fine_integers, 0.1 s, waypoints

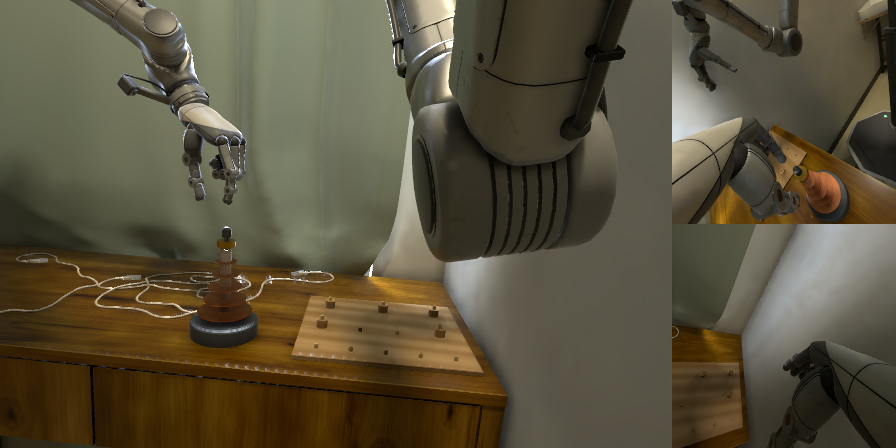R 562 13 370, 0 0 -100, 100 0 0, 104, tips 9 -10 133, 25 112 135, 7 113 135, -11 113 131. L 381 358 235, 1 -3 -100, -28 96 -3, 28, tips 14 -20 134, 16 -81 135, 7 -47 80, -11 -44 72. Camera 26 -244 323, 72 67 -18, 68 -73 7
56208,1313,36972,-22214,-22208,47,10370,876,-994,13308,2491,11223,13493,654,11267,13535,-1140,11307,13135,38131,35816,23453,-4361,31030,-478,2764,1362,-2047,13418,1631,-8137,13531,722,-4724,8014,-1062,-4381,7156

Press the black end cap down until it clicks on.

56237,1407,36968,-22218,-22211,26,10370,877,-993,13308,2491,11222,13493,654,11266,13535,-1140,11305,13136,36883,41504,25453,-4363,31084,-490,3859,1286,-1294,13418,1633,-8810,13529,719,-4722,8022,-1059,-4381,7028
